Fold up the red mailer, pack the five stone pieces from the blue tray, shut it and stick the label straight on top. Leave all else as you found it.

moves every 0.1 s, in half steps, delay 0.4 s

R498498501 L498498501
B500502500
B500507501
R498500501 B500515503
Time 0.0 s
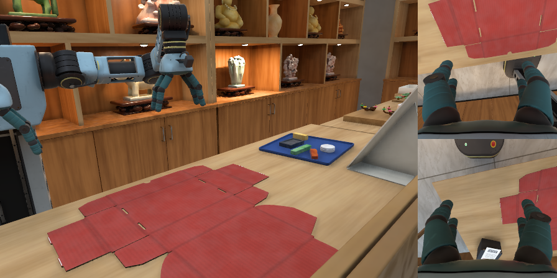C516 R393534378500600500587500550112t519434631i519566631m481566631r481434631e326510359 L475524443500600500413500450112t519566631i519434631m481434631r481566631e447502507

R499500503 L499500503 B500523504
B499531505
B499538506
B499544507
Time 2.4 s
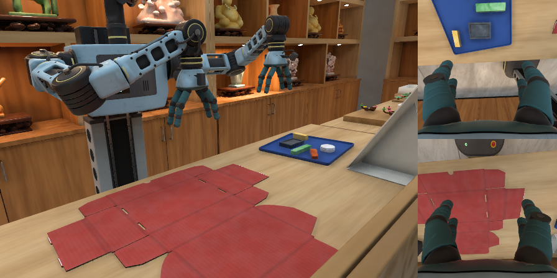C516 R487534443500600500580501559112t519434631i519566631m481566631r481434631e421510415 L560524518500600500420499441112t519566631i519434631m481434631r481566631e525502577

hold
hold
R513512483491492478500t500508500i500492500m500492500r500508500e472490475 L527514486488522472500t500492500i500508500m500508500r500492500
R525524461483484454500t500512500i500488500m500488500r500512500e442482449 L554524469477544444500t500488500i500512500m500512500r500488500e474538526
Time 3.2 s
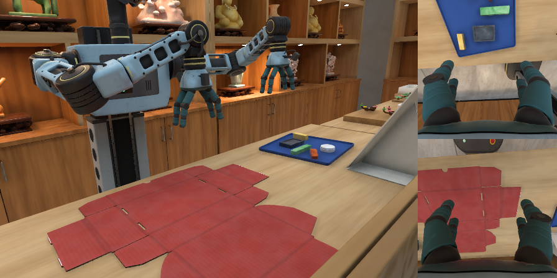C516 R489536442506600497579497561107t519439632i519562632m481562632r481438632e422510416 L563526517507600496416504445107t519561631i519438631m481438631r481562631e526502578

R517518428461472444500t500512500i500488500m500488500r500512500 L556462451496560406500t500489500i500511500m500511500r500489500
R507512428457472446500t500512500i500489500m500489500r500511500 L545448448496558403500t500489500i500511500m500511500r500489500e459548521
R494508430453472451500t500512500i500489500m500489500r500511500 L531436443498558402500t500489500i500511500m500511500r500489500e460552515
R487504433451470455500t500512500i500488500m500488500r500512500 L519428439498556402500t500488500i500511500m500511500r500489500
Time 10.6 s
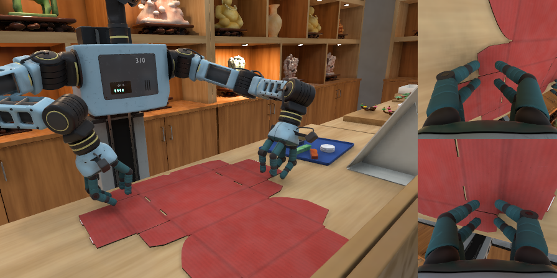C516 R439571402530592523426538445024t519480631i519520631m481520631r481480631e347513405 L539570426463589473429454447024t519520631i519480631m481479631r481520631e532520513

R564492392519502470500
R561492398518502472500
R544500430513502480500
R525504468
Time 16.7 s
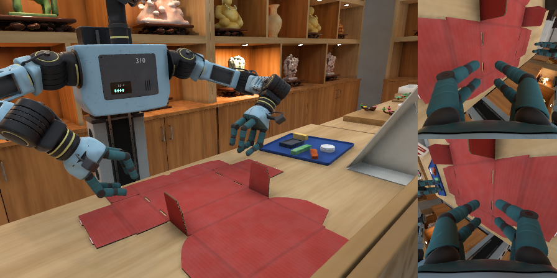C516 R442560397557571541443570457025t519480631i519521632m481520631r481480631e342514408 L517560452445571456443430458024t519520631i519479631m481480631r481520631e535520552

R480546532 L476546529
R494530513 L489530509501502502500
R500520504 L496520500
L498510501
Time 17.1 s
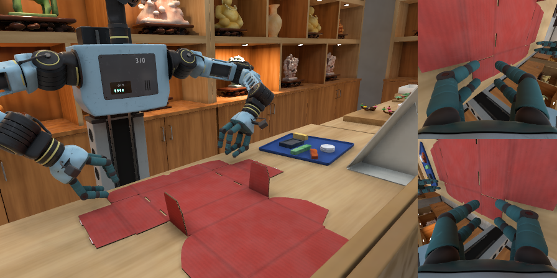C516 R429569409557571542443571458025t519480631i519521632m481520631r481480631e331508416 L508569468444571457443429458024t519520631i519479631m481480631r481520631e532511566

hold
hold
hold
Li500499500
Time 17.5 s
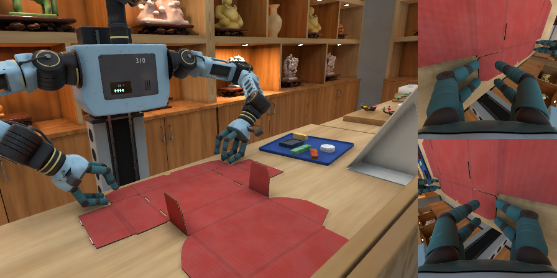C516 R429573411557571542443571458024t519480631i519520631m481520631r481480631e331509416 L507573469443571458443429458023t519520631i519480631m481480631r481520631e532513566

R500500504i500501499m500500499 L494500501
R501502509 L489500502
R503500512 L486500500
R506500513i500501500m500501500 L486500497
R507496512i500501501 L488496496i500498500m500498500
R505488508 L491490496
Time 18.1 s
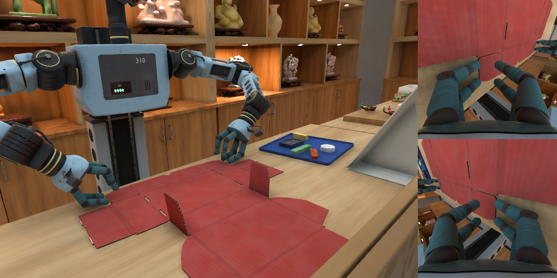C516 R429573411556571542443570458024t519480631i519520631m481520631r481480631e331509416 L507573469443571458443429458023t519520631i519481631m481481631r481520631e532513566

R507478507m500500501 L491480496
R507468507 L491470496
R511456510i500497500m500497500 L487456494i500503500m500503500
R517448516m500495499 L481446488
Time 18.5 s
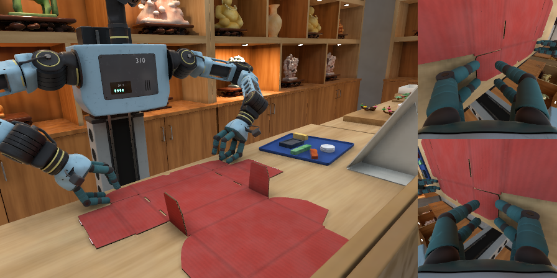C516 R429573413556571542443570458025t519480631i519521631m481521631r481480631e331509416 L505573469443571458443429458025t519520631i519479631m481479631r481520631e532513566

R529442524i500495499m500494499 L468440480i500506500m500506500
R543440535i500493499m500493499 L454440467i500507499m500507499
R559446546m500493499 L439446455i500508499m500508499
R573460556i500494499m500494499e542522469 L424460446i500507499m500507499
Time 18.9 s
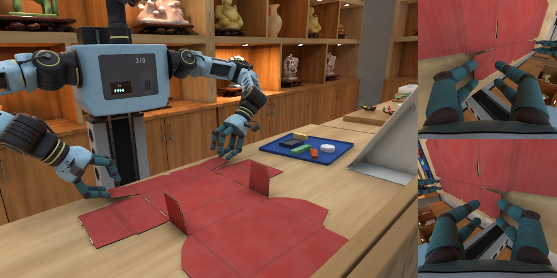C516 R430568413556572542443570457028t519480631i519524632m481524632r481480631e330508416 L504568468444571458443430457029t519520631i519475632m481475632r481520631e532511566

R581480562 L418482440i500503500
R581500562i500502501m500502501 L415500440i500499501
R577520560i500504502m500504502 L422520443i500496502m500496502
R569538554i500506502m500505502 L429538450i500494502m500494502
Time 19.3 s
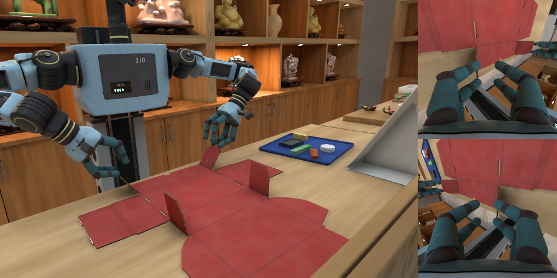C516 R439557420556572542442570457019t519480631i519515630m481515630r481480631e334509413 L496557462444572458443430457019t519520631i519485630m481485630r481520631e534514561

R552552543498500501500i500507502m500506502 L443554462501500497500i500493502m500493502
R531560528493500507500i500507502m500507502 L464562476506500491500i500493502m500493502
R515558517489500512500i500506501m500503500 L479558489510498486500i500494501m500497501
R505552508488500515500 L492550498511498484500m500499500
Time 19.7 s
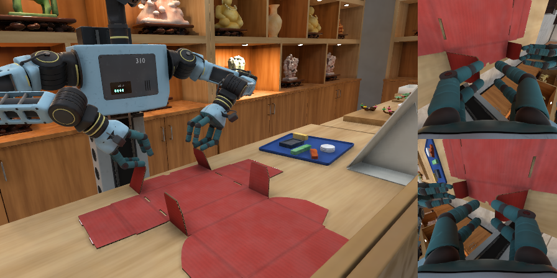C516 R452559429556571542443570458019t519480631i519515630m481515630r481480631e345516407 L483559452443571458443430458018t519520631i519485630m481485630r481520631e534525549

R493522497 L504522507505498490500i500497500
R479478485501502497500 L522478517498500501500
R459442472507502489500 L538442531492500510500
R442428460509500485500 L552426543490500514500
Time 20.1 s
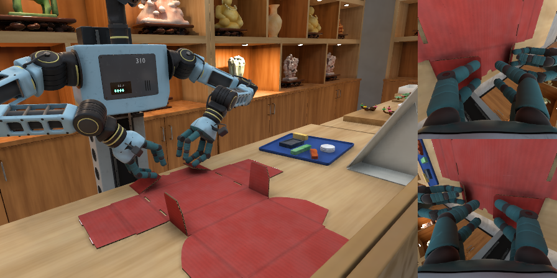C516 R456569433552576539439565454025t519480631i519521631m481520631r481480631e352521406 L478569449448576462439435454024t519520631i519479632m481480632r481520631e532530542

R431430446509500488500 L571430550491500512500
R427438428i500499500 L593438551494500509500i500501500
R430458407i500498499 L611458542i500502500
R439484390502498499500 L623486527
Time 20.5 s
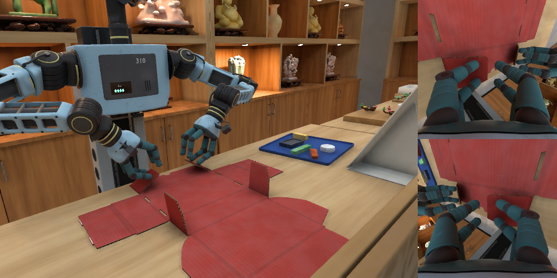C516 R451563429554574540441567456026t519480631i519522632m481520631r481480631e344516408 L483563453446574459441433456026t519520631i519478631m481480631r481520631e534525549

R447510380i500498500 L628510517
R452526374i500499500 L633526509
R454532373 L633534509
R455534375 L633536509
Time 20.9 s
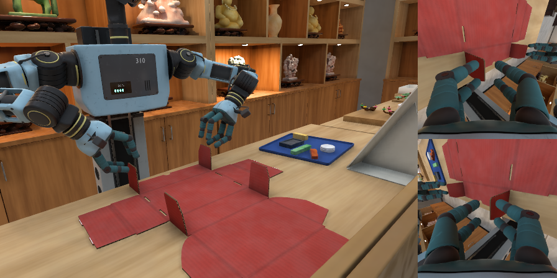C516 R440555417557571541443570457025t519480631i519521631m481520631r481480631e336510412 L498555460444571457443429457025t519520631i519479631m481480631r481520631e534516559

R462546382 L624546503
R474564394 L610564495
R485570420 L581570490
R496560455e535522485 L544560491
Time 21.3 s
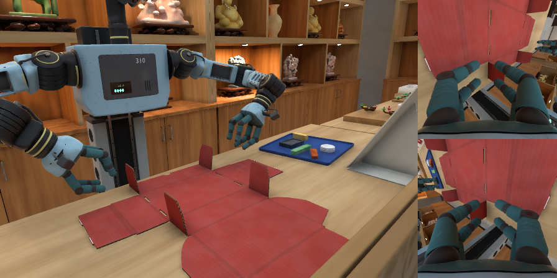C516 R432559396557571543443571458024t519480631i519520631m481520631r481480631e336510412 L520559461443570457444429458024t519520631i519479631m481480631r481520631e534515560

R499540484 L516540495501500497500
R499524498 L500524500
R499514503 L497514502
hold
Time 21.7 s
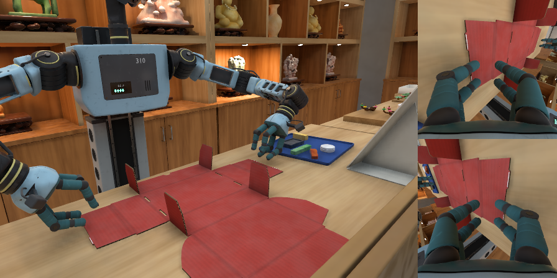C516 R428570378556570543444571458024t519480631i519520631m481520631r481480631e344517408 L539570460443570457444428458024t519520631i519479631m481480631r481520631e534523551

hold
hold
Li500499500
Rm500501501
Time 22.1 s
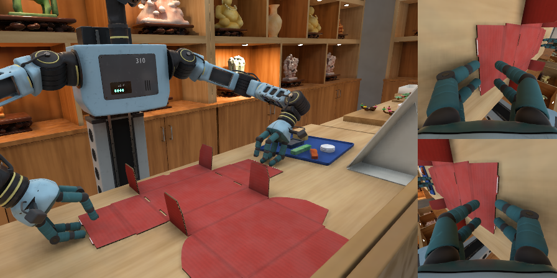C516 R428573378557571542443571457024t519480631i519520631m481520631r481480631e345517408 L539573460443571458443429458023t519520631i519480631m481480631r481520631e534524550

Lm500498500
R506500501i500502501m500502501 L495500496i500498500
R508498502 L493500493
R512498504 L489500490
R511498507i500502501 L489498490i500498501m500497501
R509492506m500502501 L491492494
R506484506 L492484495i500498501
R506474506m500501500 L492474495
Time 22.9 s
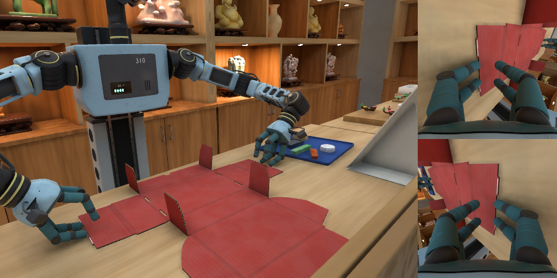C516 R429574378556571542443570457023t519480631i519519631m481519631r481480631e345517407 L539574460443571458443429458023t519520631i519481631m481481631r481520631e534524550

R507464507 L490464495
R513452513i500498499m500498499 L483452492m500502500e506482501
R522444520i500496499m500496499 L475444487i500504499m500504499
R535440530i500494499m500494499 L464440476i500506499m500506499
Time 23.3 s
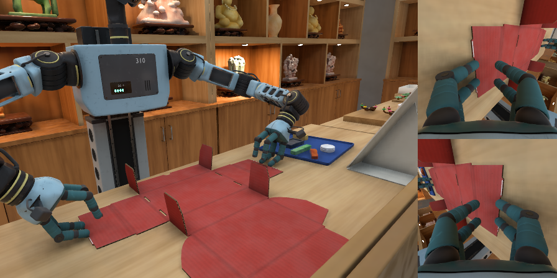C516 R431572378556571542443570457026t519480631i519523632m481523632r481480631e345517407 L537572458444571458443430457027t519520631i519477632m481477632r481520631e534524550

R548442539i500492498m500492498 L450442465i500508499m500508499
R565454551i500491498m500491498 L433454452i500509499m500509499
R576470558i500492498m500492499 L422470443i500508499m500508499
R579492562i500496500m500496500 L418494440i500504499
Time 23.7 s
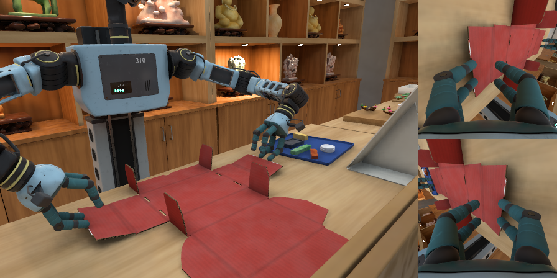C516 R432564380556572541442570457030t519480631i519526632m481526632r481480631e344514407 L536564457444572458443430457030t519520631i519474632m481474632r481520631e535520550

R575508560i500500501m500501501 L423510444i500499500
R566522553i500503501m500503501 L430524452i500497501m500497501
R550528542i500504501m500504501 L446528466i500496501m500496501
R503502505 L492502498i500496501
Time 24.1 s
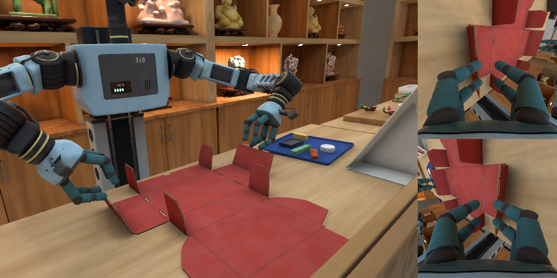C516 R442556387556572541443570457019t519480631i519515629m481515629r481480631e348514405 L526556449444572458443430457018t519520631i519485630m481485630r481520631e536521545

R455470469500500500500 L543468535499498498500
R423448444494500509500 L575448560506498491500
R417448443488500515500 L578448565513500483500m500499500
R441464459488500515500 L556466545
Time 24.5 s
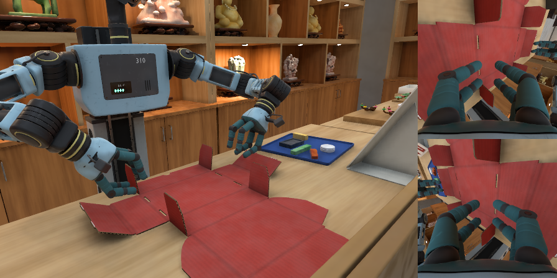C516 R453560395556571542443570457022t519480631i519518631m481518631r481480631e352517404 L515560441443571458443430458022t519520631i519482631m481482631r481520631e535525541

L530482521508500490500
hold
R497498499
L499498503
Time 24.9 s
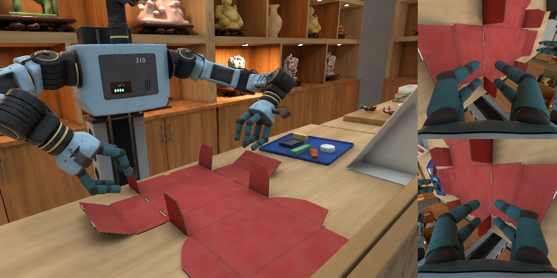C516 R442553387553575539440566455023t519480631i519520631m481519631r481480631e347512405 L526553450448576460440434455023t519520631i519480631m481481631r481520631e536519546

hold
hold
hold
hold
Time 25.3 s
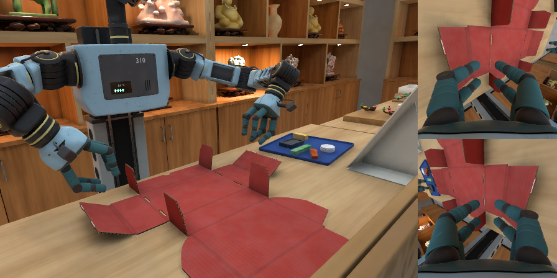C516 R440552385551577538438563453023t519480631i519520631m481520631r481480631e347512405 L528552452450578462438437453023t519520631i519480631m481480631r481520631e537518546

hold
R476522484498500504500 L523524518501500497500
R453548466496500505500 L546550535504500495500
R438570454494500509500 L559572546506500491500
R440578457491500512500 L554578544509500488500
R461584472486500518500 L533584527513500480500
R486586492481500526500 L508584509517500475500
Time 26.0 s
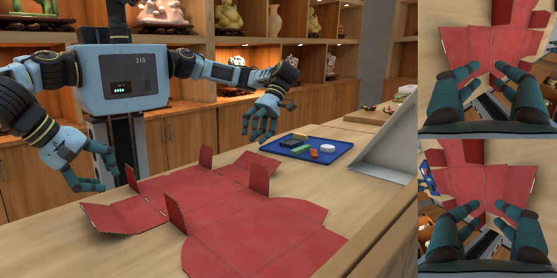C516 R439553384550578538438563453023t519480631i519520631m481520631r481480631e347512405 L529553452450578462438437453023t519520631i519480631m481480631r481520631e537518547

R516564514479500527500 L481562488519500474500
R533534527482500523500e529502486 L466532476517500475500
R537502529482500521500 L463502474515500479500
R530482526486500518500 L468484480514500482500
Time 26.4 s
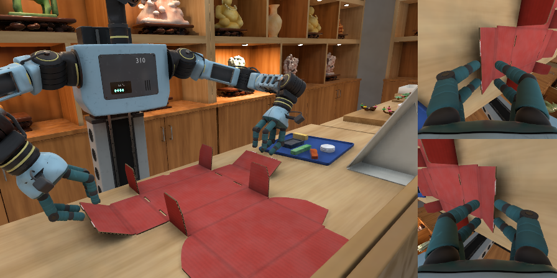C516 R429567377544584533433555450023t519480631i519520631m481520631r481480631e346514406 L539568459457584467433446449024t519520631i519480631m481480631r481520631e536520549

R526464524488500515500 L471464480510500486500
R529452524492500510500 L467452478507500489500
R539448532493500507500 L458448470506500491500
R548452539495500508500 L447454464505500492500
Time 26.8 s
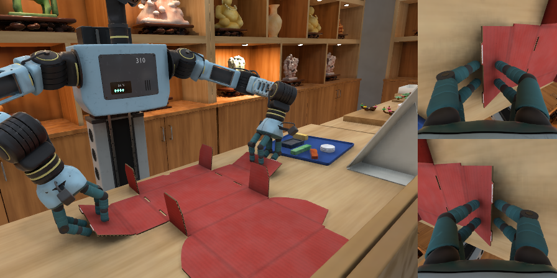C516 R434573380531592524427539445023t519480631i519520631m481520631r481480631e350514404 L534573456469592476427461445024t519520631i519480631m481480631r481520631e536521543

R558466544499500503500 L440468457502500499500
R562480546502500496500 L438482456498500504500
R556498545507500489500 L441496459493500511500
R548508539511500484500 L450506465488500515500i500502500
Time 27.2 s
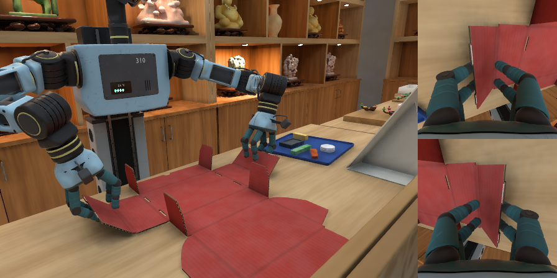C516 R439566384525595518424531443024t519480631i519520631m481520631r481480631e355512402 L529566451475595481424469443024t519520631i519479631m481480631r481520631e537521537

R535514530512500485500 L463514474488500515500m500502500
R522510520510500486500i500498500m500498500 L476512484490500514500
R497492502510500486500i500497500m500497500 L500492504490500514500i500503499m500503499
R473470484511500484500 L524470520488500515500i500503499m500503499
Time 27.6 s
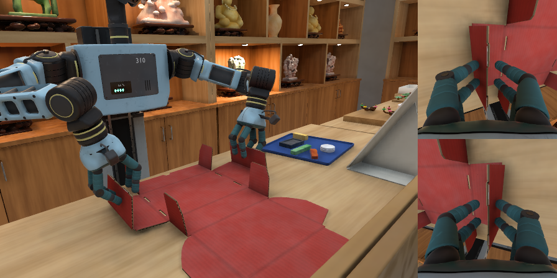C516 R449563392527594520425534443025t519480631i519521631m481521631r481480631e360514401 L519563444473594480425466443025t519520631i519478631m481478631r481520631e536523531

R458452470513500483500 L539452532486500516500i500503499m500503499
R451446467515500479500 L547446537484500519500
R444448459518500477500i500498499 L555448543482500523500
R439454455519500474500i500500499 L560454547481500526500i500500501m500501500
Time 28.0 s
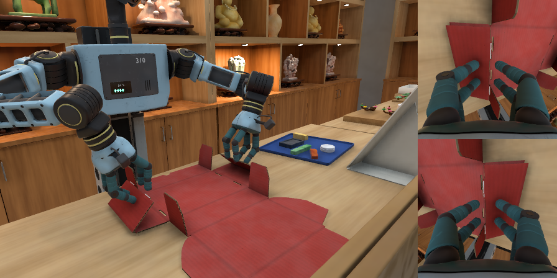C516 R452564394534590526428543446025t519480631i519521631m481521631r481480631e358515402 L516564442465590474428457446025t519520631i519479631m481479631r481520631e535524533

R453468466514500482500i500501500m500501500 L546468535487500520500i500499500m500499500
Rm500501500 L524484520
hold
hold
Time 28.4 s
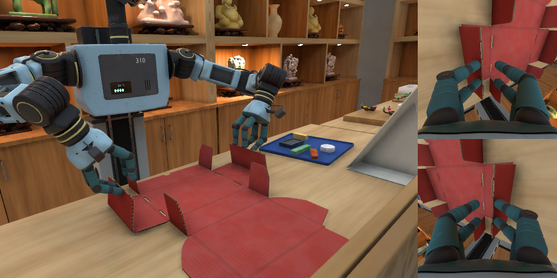C516 R444555388545583534434556450023t519480631i519519631m481519631r481480631e349513404 L524555448455583466434444450023t519520631i519481631m481481631r481520631e536520543

hold
hold
R494500544502500503500t500504500i500495500m500494500r500505500 L470498486509500488500t500510500i500490500m500490500r500510500
R492500585505498508500 L443500469517500475500
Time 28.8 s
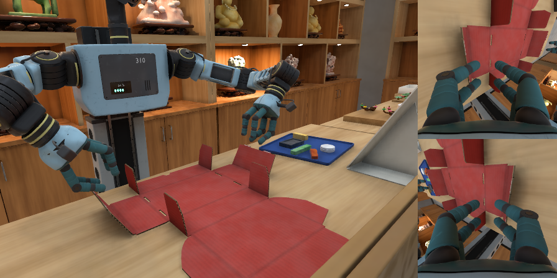C516 R440552385550578538438563453024t519480631i519520631m481520631r481480631e347512405 L528552451450578462438437453023t519520631i519480631m481480631r481520631e536520546

R489500618510498513500t500504500i500495500m500494500r500505500 L421498457524500466500
R488500628511498514500t500504501i500495500m500494500r500505500 L417498453524500464500m500496500
R489500630513500513500t500504500i500495500m500494500r500505500 L414498452527500464500
R490500631513500513500t500505500i500495500m500494500r500505500 L414500452527500464500
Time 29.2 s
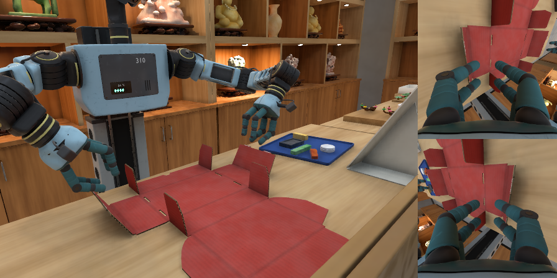C516 R439552388549578538437562454020t519482631i519518631m481518631r481482631e345512406 L526552450452580464436440452033t519525631i519476631m481476631r481525631e536520543

R487500631513498513500t500506500i500495500m500494500r500505500 L414500452526500463500
R487500631511498514500t500505500i500495500m500494500r500505500 L417500453524500464500
R487500631511498514500t500505500i500495500r500505500 L418504455524500464500
R490498624510498513500t500501499i500498499m500497499r500502499e505500497 L418512455524500466500e453466379
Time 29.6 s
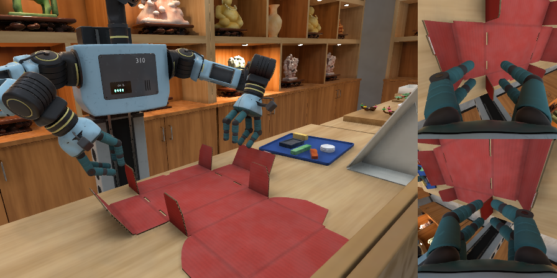C516 R437552409543579543432560457009t519487631i519512631m481511631r481488631e340510409 L513553442470593478426463444043t519530631i519470631m481470631r481530631e536520526

R492498590508498509500t500509496i500487494m500485493r500514494 L413530455519500474500e451466394
R496504550t500519489i500472482m500471481r500529482 L412548453511500484500e445486412
R499530517t500522487i500469478m500467476r500533477 L410566454
R502560503t500514492i500478486m500476484r500524485 L417576457
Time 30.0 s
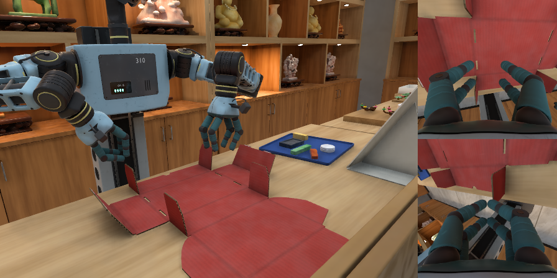C516 R435552431536580548428557460000t519493631i519507631m481506632r481492632e339510409 L499554434490599493421488440044t519530631i519470631m481470631r481530631e530517505

R503584498t500507496i500487493m500486491r500514492 L441582473
R503586498t500500499i500497499m500496498r500503498 L469580488
R502562499t500499500i500499499m500497498r500502498 L490568499
R503532501m500497498 L499552503
